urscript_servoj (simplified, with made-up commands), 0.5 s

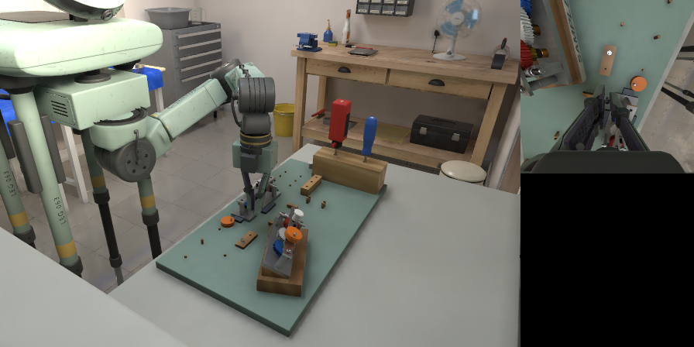R joints -81 109 66 127 -119 -96 26, 559 70 933, 0 -1 -100, -97 -23 0, 8. Torso joints 575. Base. Camera 941 -519 1384, -47 75 -47, 84 54 1
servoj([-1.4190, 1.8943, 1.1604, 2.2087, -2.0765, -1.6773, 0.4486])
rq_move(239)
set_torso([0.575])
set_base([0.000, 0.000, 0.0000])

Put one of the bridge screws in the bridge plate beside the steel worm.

servoj([-1.6861, 1.8555, 1.0973, 2.1469, -2.0747, -1.7897, 0.6518])
rq_move(255)
set_torso([0.574])
set_base([0.000, 0.000, -0.0001])
